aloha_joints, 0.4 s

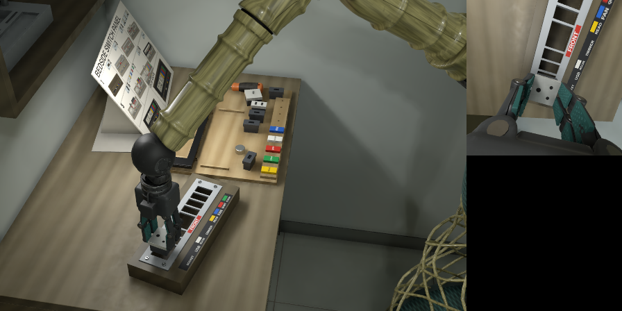R joints 127 8 11 81 -18 -47 -33, 881 -218 886, 1 1 -100, -71 70 0, 46. Torso joints 584. Base. Camera 1052 649 1868, -28 -70 -65, -93 36 0
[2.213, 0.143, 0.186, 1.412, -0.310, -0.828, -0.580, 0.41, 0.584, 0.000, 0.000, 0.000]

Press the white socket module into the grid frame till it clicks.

[2.197, 0.134, 0.180, 1.404, -0.313, -0.824, -0.576, 0.33, 0.584, 0.000, 0.000, 0.000]
